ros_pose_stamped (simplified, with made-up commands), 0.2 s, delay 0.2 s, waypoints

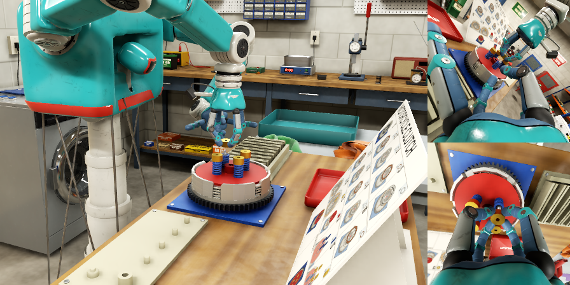R 434 -185 983, -1 -1 -100, 67 74 -1, 20, tips 0 -17 123, 16 0 122, 0 16 121, -18 0 122. L 388 -44 979, 52 -85 1, 0 2 100, 12, tips 0 13 123, 96 0 109, 0 -13 123, -93 0 111. Base. Camera 657 -1074 1242, -26 92 -28, 96 28 2
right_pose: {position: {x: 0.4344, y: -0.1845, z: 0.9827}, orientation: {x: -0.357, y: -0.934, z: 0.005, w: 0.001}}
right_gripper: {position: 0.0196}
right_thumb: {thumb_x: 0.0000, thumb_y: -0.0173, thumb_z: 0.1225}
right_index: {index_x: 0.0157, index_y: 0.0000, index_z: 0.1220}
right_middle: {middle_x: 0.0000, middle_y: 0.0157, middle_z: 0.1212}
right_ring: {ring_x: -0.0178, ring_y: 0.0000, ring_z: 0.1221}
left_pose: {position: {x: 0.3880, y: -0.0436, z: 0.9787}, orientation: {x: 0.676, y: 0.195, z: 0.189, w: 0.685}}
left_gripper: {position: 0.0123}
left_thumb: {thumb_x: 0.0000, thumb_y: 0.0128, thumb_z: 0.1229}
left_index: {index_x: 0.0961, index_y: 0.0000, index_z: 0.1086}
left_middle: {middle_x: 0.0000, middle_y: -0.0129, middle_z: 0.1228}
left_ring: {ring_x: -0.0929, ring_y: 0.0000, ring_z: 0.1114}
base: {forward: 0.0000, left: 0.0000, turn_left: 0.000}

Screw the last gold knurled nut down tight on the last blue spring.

right_pose: {position: {x: 0.4323, y: -0.1824, z: 0.9721}, orientation: {x: -0.362, y: -0.932, z: 0.005, w: 0.000}}
right_gripper: {position: 0.0046}
right_thumb: {thumb_x: 0.0010, thumb_y: -0.0094, thumb_z: 0.1189}
right_index: {index_x: 0.0057, index_y: 0.0020, index_z: 0.1171}
right_middle: {middle_x: 0.0040, middle_y: 0.0068, middle_z: 0.1168}
right_ring: {ring_x: -0.0128, ring_y: 0.0020, ring_z: 0.1201}
left_pose: {position: {x: 0.3885, y: -0.0435, z: 0.9792}, orientation: {x: 0.676, y: 0.195, z: 0.189, w: 0.685}}
left_gripper: {position: 0.0116}
left_thumb: {thumb_x: 0.0000, thumb_y: 0.0124, thumb_z: 0.1232}
left_index: {index_x: 0.0957, index_y: 0.0000, index_z: 0.1089}
left_middle: {middle_x: 0.0000, middle_y: -0.0128, middle_z: 0.1229}
left_ring: {ring_x: -0.0952, ring_y: 0.0000, ring_z: 0.1091}
